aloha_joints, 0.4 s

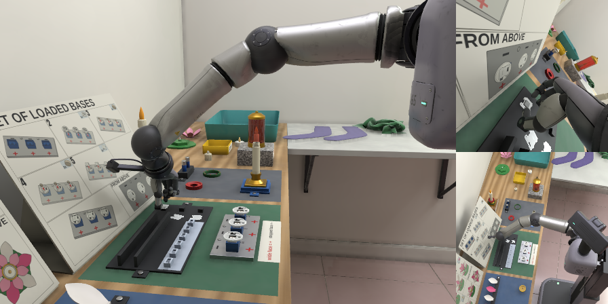R joints 92 13 32 53 97 69 -49, 586 -241 15, 0 0 -100, 0 -100 0, 16, tips 14 19 90, 14 59 92, 6 36 63, -8 34 55. Torso joints 811. Base. Camera 304 532 353, 16 -96 -25, -99 -16 -1
[1.600, 0.232, 0.562, 0.922, 1.700, 1.206, -0.857, 0.20, 0.014, 0.019, 0.090, 0.014, 0.059, 0.092, 0.006, 0.036, 0.063, -0.008, 0.034, 0.055, 0.811, 0.000, 0.000, 0.000]

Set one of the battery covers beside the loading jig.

[1.581, 0.225, 0.563, 0.898, 1.700, 1.202, -0.862, 0.20, 0.014, 0.019, 0.090, 0.014, 0.059, 0.092, 0.006, 0.036, 0.063, -0.008, 0.034, 0.056, 0.812, 0.000, 0.000, 0.000]
